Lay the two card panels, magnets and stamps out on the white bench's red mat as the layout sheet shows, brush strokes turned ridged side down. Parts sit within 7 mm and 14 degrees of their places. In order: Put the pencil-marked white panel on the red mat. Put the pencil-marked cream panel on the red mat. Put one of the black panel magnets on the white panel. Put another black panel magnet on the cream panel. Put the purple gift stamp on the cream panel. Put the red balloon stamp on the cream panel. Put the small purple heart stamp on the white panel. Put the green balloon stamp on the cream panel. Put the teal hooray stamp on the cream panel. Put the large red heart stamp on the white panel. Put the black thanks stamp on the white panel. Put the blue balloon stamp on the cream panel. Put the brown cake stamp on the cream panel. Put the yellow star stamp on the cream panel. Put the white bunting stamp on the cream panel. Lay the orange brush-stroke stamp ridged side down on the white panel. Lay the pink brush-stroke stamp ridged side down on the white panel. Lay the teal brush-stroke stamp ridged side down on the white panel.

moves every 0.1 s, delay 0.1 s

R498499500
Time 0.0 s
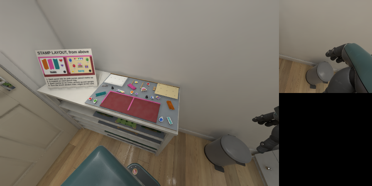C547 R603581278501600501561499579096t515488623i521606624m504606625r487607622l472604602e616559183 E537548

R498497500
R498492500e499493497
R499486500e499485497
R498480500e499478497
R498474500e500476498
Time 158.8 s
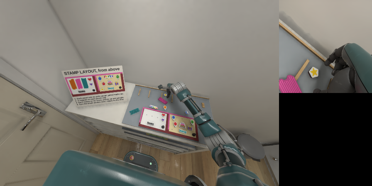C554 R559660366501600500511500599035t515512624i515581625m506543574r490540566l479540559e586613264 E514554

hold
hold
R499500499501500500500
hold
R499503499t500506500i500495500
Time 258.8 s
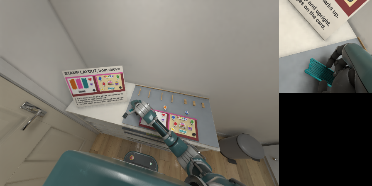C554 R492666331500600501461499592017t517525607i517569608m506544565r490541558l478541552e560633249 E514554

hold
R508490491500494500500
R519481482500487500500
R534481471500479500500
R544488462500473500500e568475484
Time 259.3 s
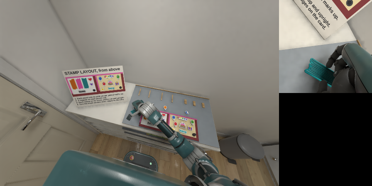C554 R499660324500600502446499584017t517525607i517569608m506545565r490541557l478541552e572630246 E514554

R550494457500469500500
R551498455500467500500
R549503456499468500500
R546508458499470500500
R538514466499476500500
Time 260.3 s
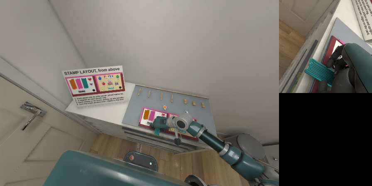C554 R532669295500600501404500527017t517525607i517569608m506545565r490541557l478541552e608605230 E514554

R499503499
hold
hold
Rt500503499i500497499r500501500
Rt500501500i500499500
Rt500499500i500501500r500499500
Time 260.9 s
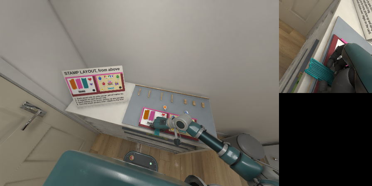C554 R532670295500600501404500527017t517525607i517569608m506545565r490542557l478541552e608605230 E514554

Rt500498500i500502500r500499500
Rt500498500i500502500
Rt500497500i500503500
Rt499495500i499505500m500499503r500500502l500499502
Rm500499506r500499504l501498503
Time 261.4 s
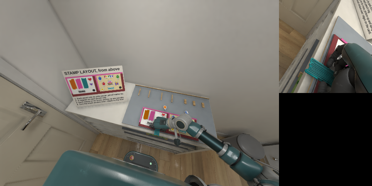C554 R532670295500600501404500527023t517521607i517573608m506544565r490541558l478541552e608605230 E514554

Rm500499507l500499502
Rm500500506l501498503
Rr500500502l501498503
Rm500500502r500500502e505492505
Rr500500502l500500502e509486511
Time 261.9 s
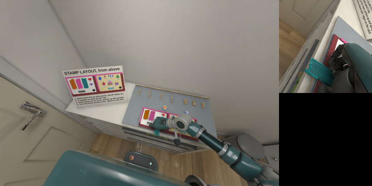C554 R532670295500600501404500527026t516519607i516576608m506544573r490540563l479538557e609604231 E514554

R499500500r500500502e510483514
Rr500500502e509483514
Rr500500502l500501501e509482514
Re508483514
R499498500l500501501
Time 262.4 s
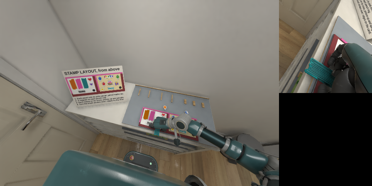C554 R532670295500600501404500527026t516519607i516576608m506543574r490540566l478539559e613596238 E514554

R499495500e504492504
R498491499
R498487499
R499488498501504502500
R499493497501511504500
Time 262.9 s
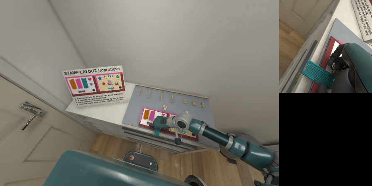C554 R532666295499600502404499529026t516519607i516576608m506543574r490540566l478539559e615592238 E514554

R499499495502520506500
R499500494504528508500
R498500493506530509500
R497499492507529508500
R497500493507528506500e486519451
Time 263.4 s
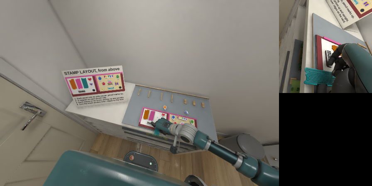C554 R531665293488599512428483567026t516519607i516576608m506543574r490540566l478539559e614596220 E514554

R497501494508528505500e481521452
R497501494509528505500e475522452
R496501494509529505500e466526448
R495500494510531504500e450531440
R495501493511533502500e430533434
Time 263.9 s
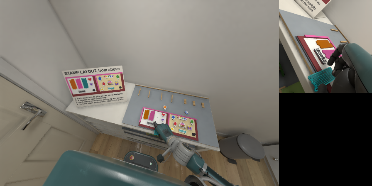C554 R530665291489594533472466590026t516519607i516576608m506543574r490540566l478539559e598609195 E514554

R496503492512534500500e414528434
R497504493511533499500e410520445
R497505495509528499500e422512463
R498505497507521498500
R499504499504511498500
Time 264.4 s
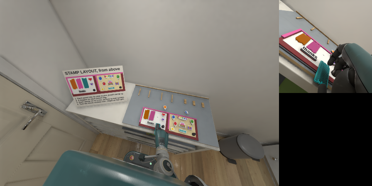C554 R530666289510587549518450585026t516519607i516576608m506543574r490540566l478539559e560619173 E514554

R499502500501504499500
hold
hold
hold
hold
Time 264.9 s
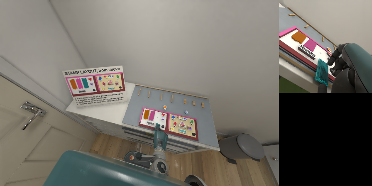C554 R530666289512586550521449583026t516519607i516576608m506543574r490540566l478539559e557619172 E514554

R499500502
hold
hold
R499501501
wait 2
R499508501
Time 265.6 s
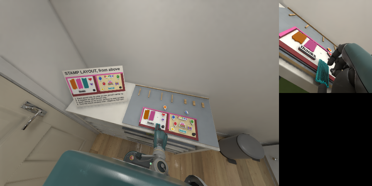C554 R530667290512586550521449583026t516519607i516576608m506543574r490540566l478539559e557619172 E514554

R500514504
R502511514
R505504521
R504500517
hold
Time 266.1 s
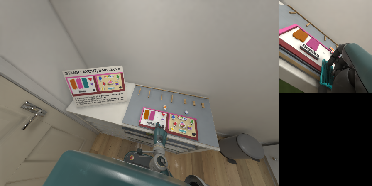C554 R531670296512586550521449583026t516519607i516576608m506543574r490540566l478539559e556623177 E514554

hold
hold
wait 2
R500501500
hold
hold
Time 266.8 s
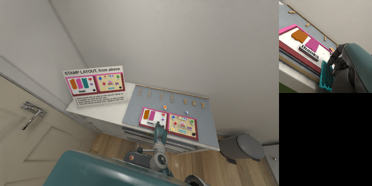C554 R531670296512586550521449583026t516519607i516576608m506543574r490540566l478539559e556623177 E514554

hold
R499495498t501505500i501494500
R499490496t501511500i501489500
R499486497t501511500i501488500
R499484500i502488500
R500482503i501495500
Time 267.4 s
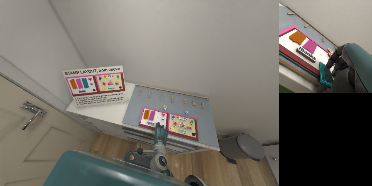C554 R531666295512586550521449583010t517529607i517564608m506543574r490540566l478539559e557622176 E514554

R501482505t500504500i500495500
R501483507t500506500i500497500
R501485508t500497499i500497499
R501489507t501500498i501495498m500500498r500501498l501500498
R501492506t500502500i500499500m500500501r500501500l501500500
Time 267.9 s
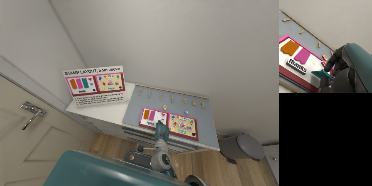C554 R532658297512586549521449583003t517532606i518558608m506543574r490540566l478539559e559623177 E514554

R500495505t500503500m500500501r500500501
R500497503t500503501
Rt500500499i500499499r500499500
Rt501503498i501496498m500500497r500500497l500500498
Rt500501500i500501500m500501500r500501500l500499500
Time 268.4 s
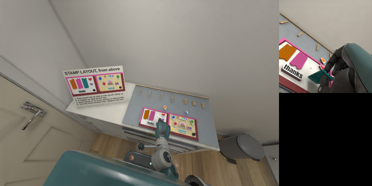C554 R533656299512586550521449583000t518535606i519556607m506543574r490540566l479539559e559623178 E514554

Rm500500501r500500501l500500501
Rt500501501i500498501
Rt500504500
Ri501495500
Rt500500499i500499500
